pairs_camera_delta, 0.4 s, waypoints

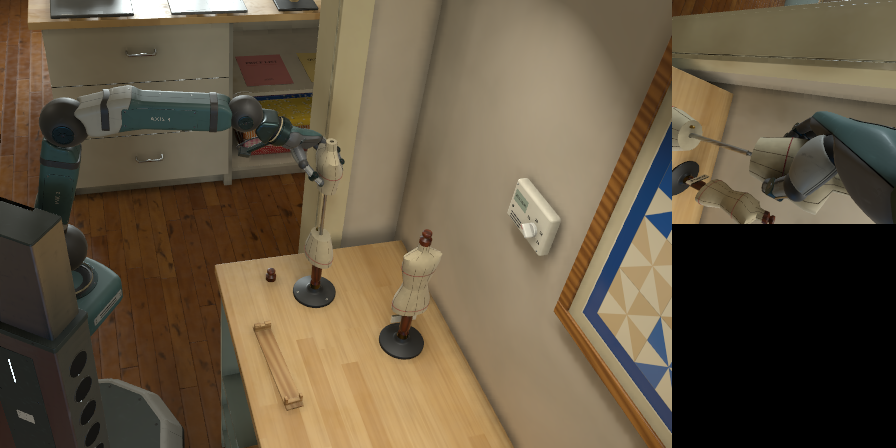R -19 -111 1615, 56 82 12, 56 -49 67, 47, tips 15 15 124, 21 78 125, 4 77 125. Base. Camera 1330, 10 -76 -64

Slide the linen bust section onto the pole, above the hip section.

position x=-1 y=+7 z=+6 rotation rx=+0.0 ry=+0.0 rz=+0.0 grip=-14 thumb thumb_x=+2 thumb_y=+24 thumb_z=-5 index index_x=-1 index_y=-16 index_z=-3 middle middle_x=+0 middle_y=-8 middle_z=-1 | base forward=+0 left=+0 turn_left=+0.0
